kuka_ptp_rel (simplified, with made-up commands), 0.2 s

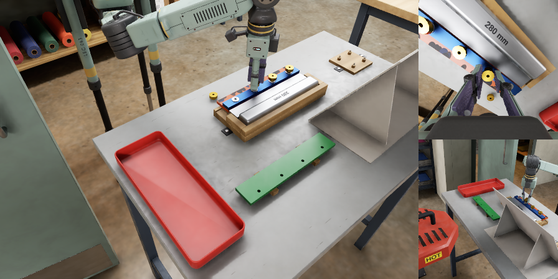R joints 14 107 -74 73 -78 109 -166, 746 242 80, 0 1 -100, 76 -65 0, 24. Torso joints 568. Base. Camera 1336 -186 603, -62 30 -73, 45 89 -1

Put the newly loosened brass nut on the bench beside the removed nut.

PTP_REL {A1 1.40, A2 1.15, A3 0.47, A4 2.06, A5 1.79, A6 0.17, A7 11.45}
GRIP(14.9)
